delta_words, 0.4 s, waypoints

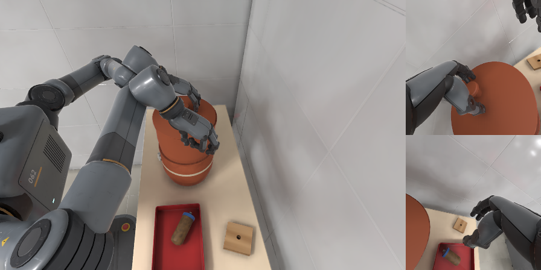R -6 488 410, 0 100 1, 95 0 -31, 52, tips 17 12 123, 27 81 124, 6 81 124, -13 40 67. L -62 519 606, 9 100 3, -99 10 -10, 68, tips 17 -5 124, 27 -90 125, 6 -89 125, -16 -86 122. Camera 908, 1 74 68, 100 -2 0

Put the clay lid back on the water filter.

R right 0 tipaway 0 open 1t499499500i500500500m500500500r500500499 L left 1 up 34 away 1 open 7t500504500i500497500m500497500r500495500
